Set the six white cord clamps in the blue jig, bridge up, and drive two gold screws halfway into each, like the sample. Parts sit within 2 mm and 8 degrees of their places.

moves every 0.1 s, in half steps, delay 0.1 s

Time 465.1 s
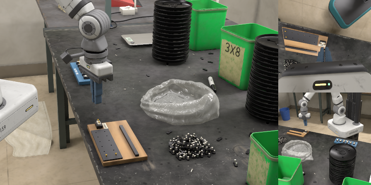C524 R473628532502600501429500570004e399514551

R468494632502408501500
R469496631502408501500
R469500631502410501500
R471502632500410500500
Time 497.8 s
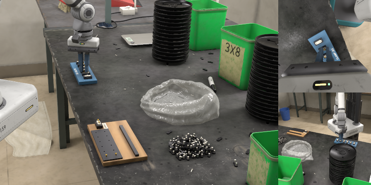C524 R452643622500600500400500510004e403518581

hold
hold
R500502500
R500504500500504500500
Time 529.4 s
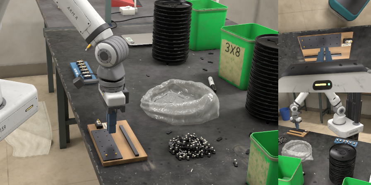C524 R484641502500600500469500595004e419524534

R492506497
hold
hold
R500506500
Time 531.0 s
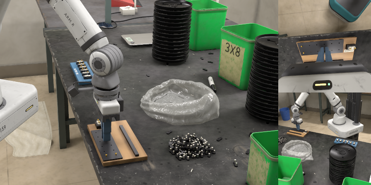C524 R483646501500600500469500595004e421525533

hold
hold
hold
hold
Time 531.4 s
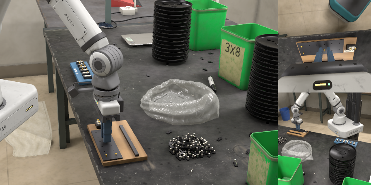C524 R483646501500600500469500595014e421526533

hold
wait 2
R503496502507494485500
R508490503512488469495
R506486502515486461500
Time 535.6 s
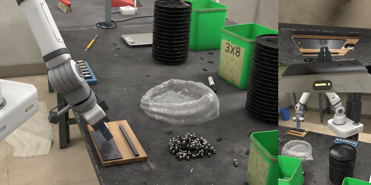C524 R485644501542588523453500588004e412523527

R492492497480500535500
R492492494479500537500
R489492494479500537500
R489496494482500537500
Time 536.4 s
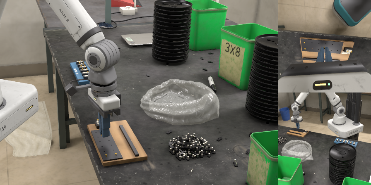C524 R482642500501600500453500588004e419524533

hold
hold
R508494506500506500500
R521488512500512500500
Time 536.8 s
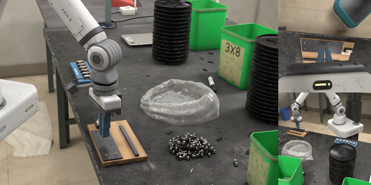C524 R482642500500600499453500588004e419524534

R537490521500514500500
R546496526501514498500
R547502524501514498500
R540506521500514500500
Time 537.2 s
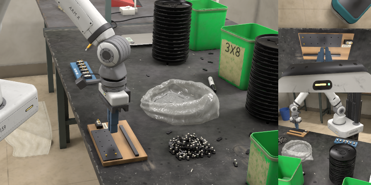C524 R490640504500600500462500593004e423526535

R527510514500510500500
R514510508500506500500
R505506504
hold
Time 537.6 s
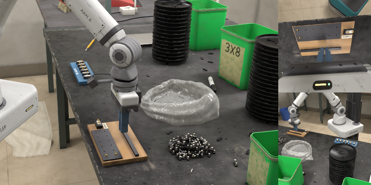C524 R495642507500600500468500595004e426528535

hold
hold
R501506498
R501512498
R500516500
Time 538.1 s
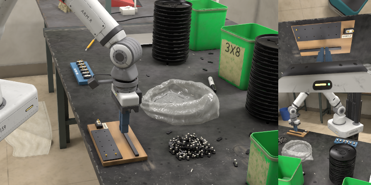C524 R495643507500600500468500595004e427528535

R497514500
R497510500
R500506500
R500504500
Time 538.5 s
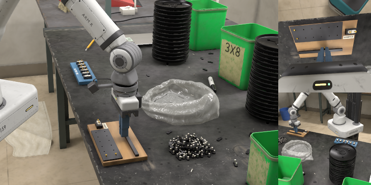C524 R495646507500600500468500595004e428529535

hold
R504502501
R506500502
R506498502
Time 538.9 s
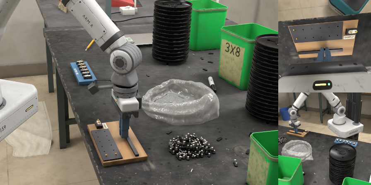C524 R496646507500600500468500595004e429530534

hold
R503498502
R503498502
R504496501
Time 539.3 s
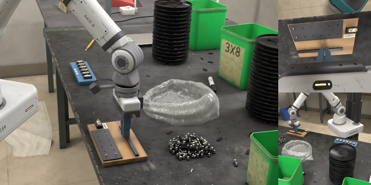C524 R496646507500600500468500595004e429530535

R503498500500500500509
R503498500
R503498502
hold
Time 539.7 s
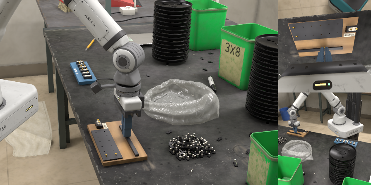C524 R497645507500600500468500595004e429530535

R502500501
R503500500
R504500501
hold
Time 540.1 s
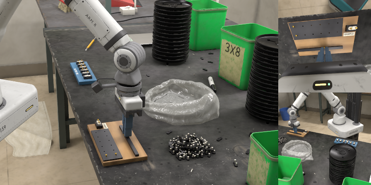C524 R498645507500600500468500595004e430530535

hold
hold
R496490499
R491480495
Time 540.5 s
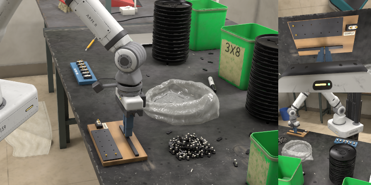C524 R498645508500600500468500595004e429530535

R476482489
R462492481
R459500478
R463502482
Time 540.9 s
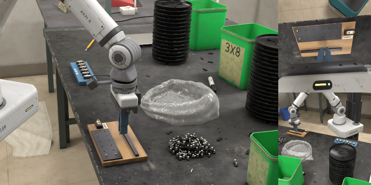C524 R492643505500600500468500595004e424527534

R476506489
R485508493
hold
hold
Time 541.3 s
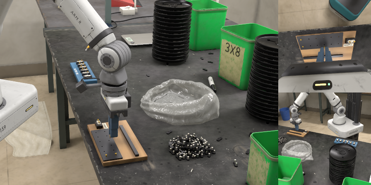C524 R487644502500600500468500595004e423526534

R498500499
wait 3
R500502500
R500506500
R500506500
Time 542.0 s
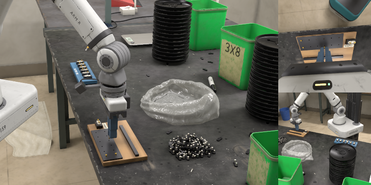C524 R487644502500600500468500595004e423526533

R500506500
hold
R500504500
hold
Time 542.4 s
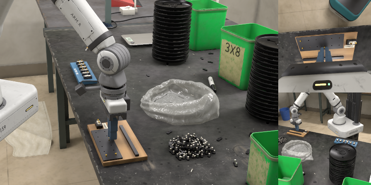C524 R487645502500600500468500595004e424527533

hold
hold
R499500502
R499502502501500498510
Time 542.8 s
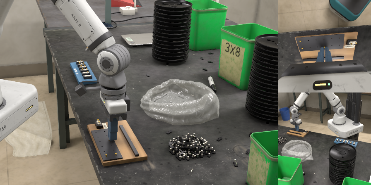C524 R487646502500600500468500595004e424527533

R500500500501500498507
R498500499
hold
hold
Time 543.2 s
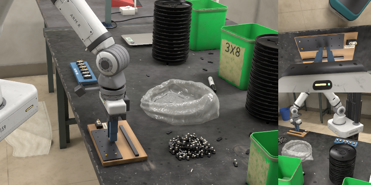C524 R487646502500600500468500595011e424527533

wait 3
R500494500
R500488500500506500500
R498482499500536500500
R496480499499570502500
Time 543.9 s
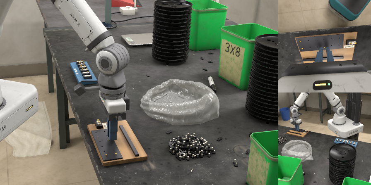C524 R487644502500600500473500596011e422526533

R494484498499586502500
R491490498500584500500
R491498495500568500500
R492500497500546500500
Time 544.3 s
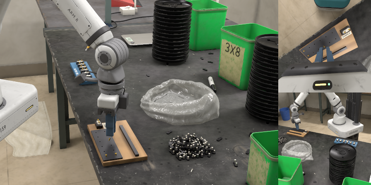C524 R486642502500600500531500595011e421525534

R497502500500522500500
hold
R500500500
R500500500500500500500
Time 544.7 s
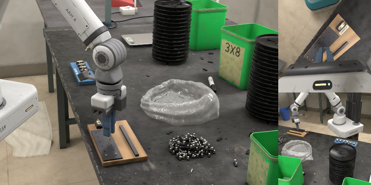C524 R485642502500600500545500590011e420525534

hold
hold
R500496500
R500492500
R500490500
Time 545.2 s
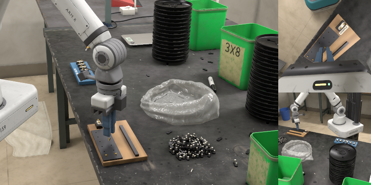C524 R485641502500600500545500589011e420525534

R500488500502494501500
R500492503503464510500
R501498506505434519500
R502506504505418526500
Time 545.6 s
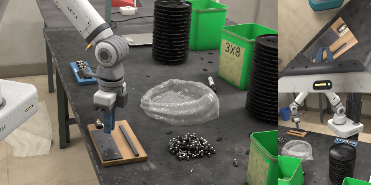C524 R485640502493600501521501598011e422526534

R498508499502414527500
R495506496498414526500
R495504496494418524500
R498504496492434519500
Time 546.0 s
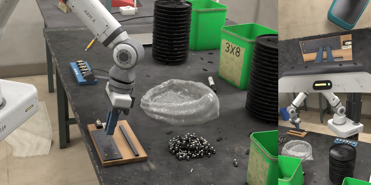C524 R485641502476597490460500592011e429530535

R498502496493456512500
R500500497496478505500
hold
R500500500
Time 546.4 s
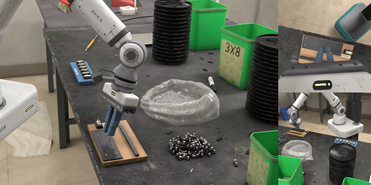C524 R485641501474595482442500582011e430530537

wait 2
R500506500
R500514500
R500516500
R499514502
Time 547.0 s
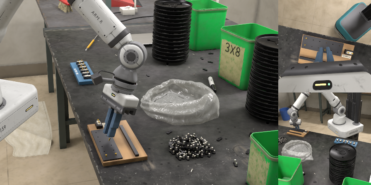C524 R485643501474595482442500582011e431531536

R499510502
R500508500
hold
R500502500
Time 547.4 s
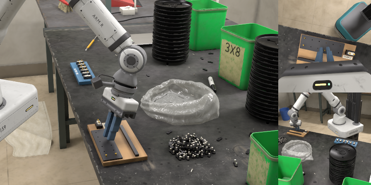C524 R484646501474595482442500582011e432531536

hold
hold
hold
R500500500500500500497
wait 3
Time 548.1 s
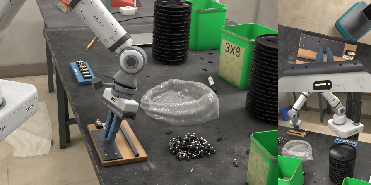C524 R485646501474595482442500582007e432532536

R498500499500500500497
hold
hold
hold
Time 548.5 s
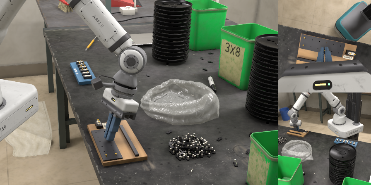C524 R485646501474595482442500582004e432532536

hold
R500500500500500500509
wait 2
R499500502500500500509
R499500502500500500509
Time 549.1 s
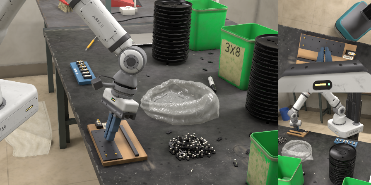C524 R485646501474595482442500582004e432532536

R500500500500500500509
R500500500500500500509
R500500500500500500509
R500500500500500500509
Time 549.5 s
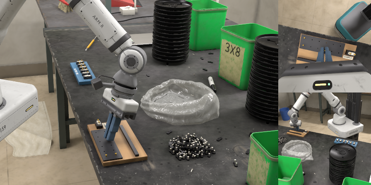C524 R485646501474595482442500582005e432532536

R500498500500500500505
R500494500
R502488501505500494500
R505484504513500483500
R502482501518500473500
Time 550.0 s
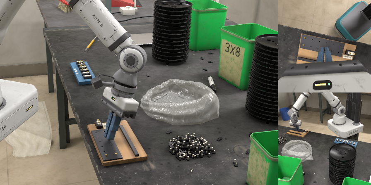C524 R485644502477596484442500582004e429530536

R497484498522500469500
R492490497519500472500
R494498495515500481500
R497502498507500491500
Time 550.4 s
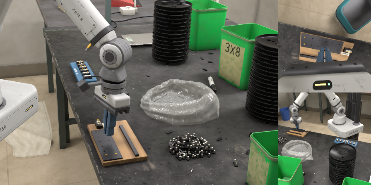C524 R484642501497600498442500582004e421525534

hold
hold
hold
R499486504501474498500
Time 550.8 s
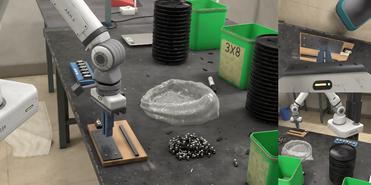C524 R484642501500600500442500582004e420525533

R497472510501448498500
R491464531500436500500
R487462553500434500500
R480462578500434500500
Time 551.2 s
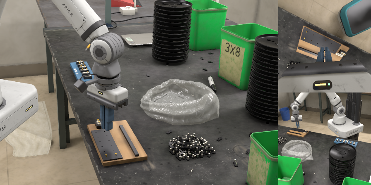C524 R483636505500600500417500556004e415521538

R474466599500434500500
R472472615500434500500
R468476622502434501500
R468482627502436501500
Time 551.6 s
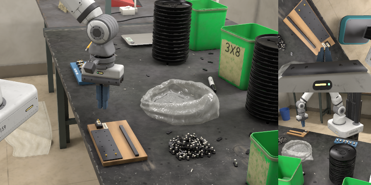C524 R477630527500600499400500510004e404515549

R466488628502436501500
R465492630503434500500
R465494630503434500500
R468496629502436501500
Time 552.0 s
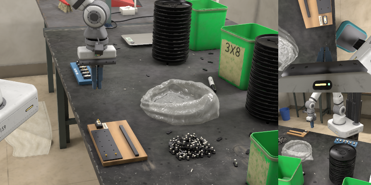C524 R470627554500600499407500462004e395513557

R468500629502436501500
R468504629502434501500
R468506629502434501500
R469510628502436501500
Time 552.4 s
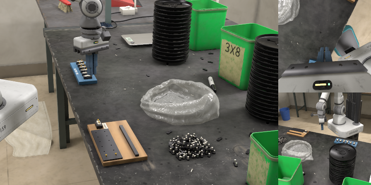C524 R463627581500600499435499424004e393512563

R471512622503436500500
R473516610503434500500
R476518600502434501500
R479522585502436501500
